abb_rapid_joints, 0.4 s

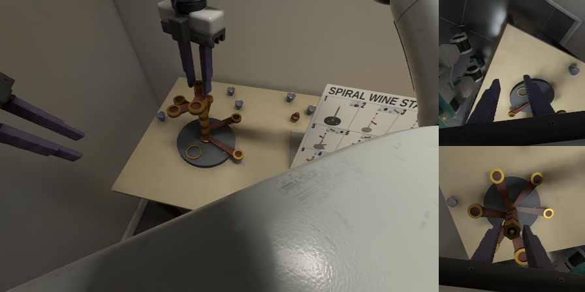R joints 112 27 -99 85 109 -92 -66, 495 -121 277, 0 0 -100, -84 -54 0, 43. L joints 84 54 -65 107 103 -96 -37, 430 193 259, -1 -29 -96, 100 -4 0, 47. Torso joints 389. Base. Head -23 57. Camera 134 -27 544, 50 -21 -84, -39 -92 0
T_ROB_R: MoveAbsJ [111.9,26.5,-99.5,84.9,109.4,-92.3,-65.7], vmax, fine, tool0;
T_ROB_R: g_MoveTo 42.6;
T_ROB_L: MoveAbsJ [84.2,54.1,-65.3,107.1,103.5,-96.5,-36.7], vmax, fine, tool0;
T_ROB_L: g_MoveTo 46.8;
Set_torso [389.2];
Set_base [0.0,0.0,0.0];
Set_head [-22.9,57.3];

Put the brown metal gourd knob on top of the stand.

T_ROB_R: MoveAbsJ [111.8,28.6,-99.1,82.0,108.7,-94.2,-70.3], vmax, fine, tool0;
T_ROB_L: MoveAbsJ [84.2,54.0,-65.4,107.1,103.5,-96.5,-36.7], vmax, fine, tool0;
